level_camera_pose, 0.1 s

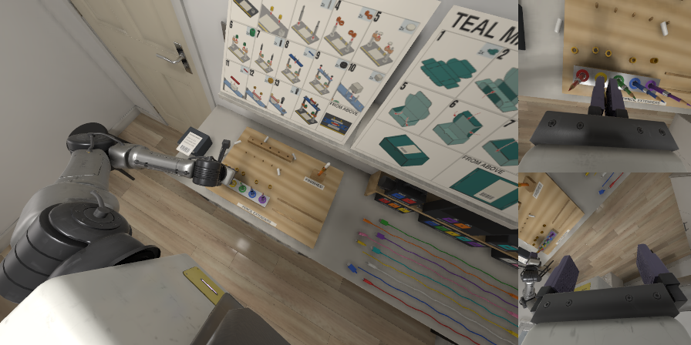R 348 218 -143, 0 100 0, 50 0 -87, 94. L -119 634 248, 20 91 37, 87 0 -49, 6. Base. Head 37 69. Camera 813, 0 93 36, 100 0 0
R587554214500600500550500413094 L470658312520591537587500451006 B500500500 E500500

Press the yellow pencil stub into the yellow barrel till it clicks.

L470659312521591537587500451000
